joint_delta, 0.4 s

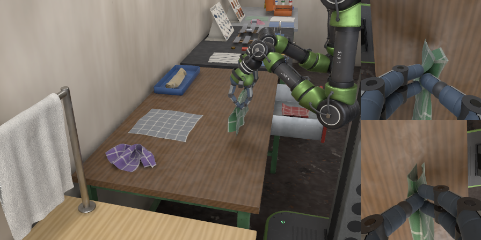R joints -20 -17 135 -15 -81 -159, 383 -143 1002, 0 0 -100, -100 7 0, 0, tips 0 -5 145, 12 5 146, -12 5 147. L joints -34 -12 131 -21 -85 -151, 383 65 1002, 0 0 -100, 100 -1 0, 0, tips 0 9 145, 12 -5 146, -12 -5 146. Torso joints 724. Base. Camera 223 1368 1585, 27 -85 -45, -96 -29 -3

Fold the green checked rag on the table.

R514523477513488487500t500516492i500489495m500487494 L518520477518494486500t500485493i500512494m500511495
